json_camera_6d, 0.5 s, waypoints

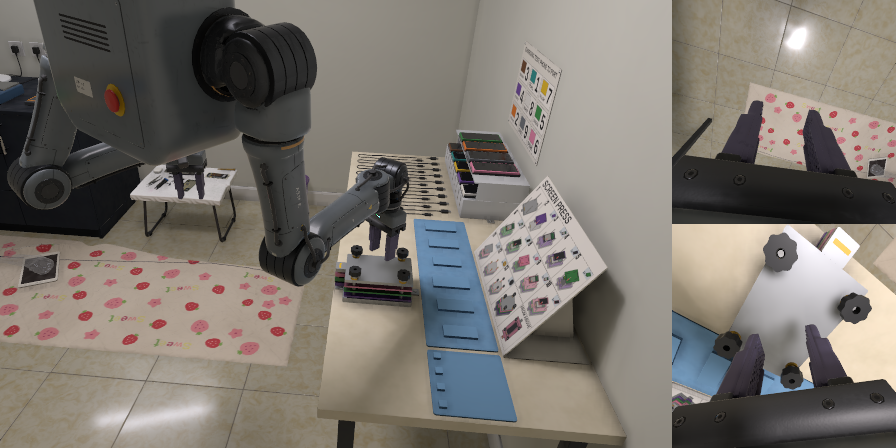R 116 65 1256, -3 86 52, -64 -42 65, 45. L -391 -83 1355, -2 86 52, -100 0 -2, 44. Base. Camera 828, 3 -86 -52
{"right": {"position": [0.116, 0.065, 1.256], "rotation": [-0.771, 0.308, -0.557, -0.636, -0.415, 0.651], "gripper": 0.045}, "left": {"position": [-0.391, -0.083, 1.355], "rotation": [0.018, 0.517, -0.856, -1.000, -0.004, -0.024], "gripper": 0.044}, "base": [0.000, 0.000, 0.000]}

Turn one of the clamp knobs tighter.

{"right": {"position": [0.137, 0.076, 1.240], "rotation": [0.133, 0.511, -0.849, -0.991, 0.042, -0.130], "gripper": 0.045}, "left": {"position": [-0.391, -0.083, 1.355], "rotation": [0.018, 0.517, -0.856, -1.000, -0.004, -0.024], "gripper": 0.044}, "base": [0.000, 0.000, 0.000]}
